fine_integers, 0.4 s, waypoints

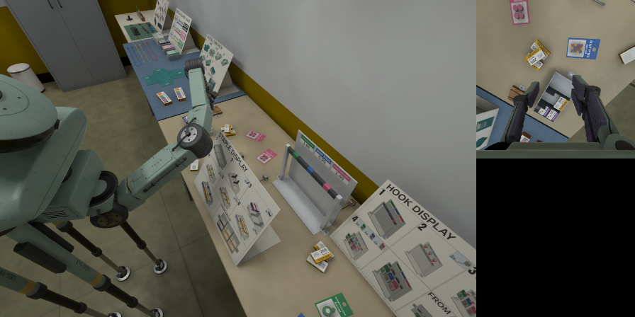R 576 500 182, 11 12 -99, -64 -75 -17, 58. Base. Camera 612 -459 847, 8 68 -73, 99 -13 -2
57627,49966,18223,-27996,10362,-961,5821,0,0,0

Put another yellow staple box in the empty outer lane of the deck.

65939,38956,22603,-28539,6054,-2716,5822,0,1,0
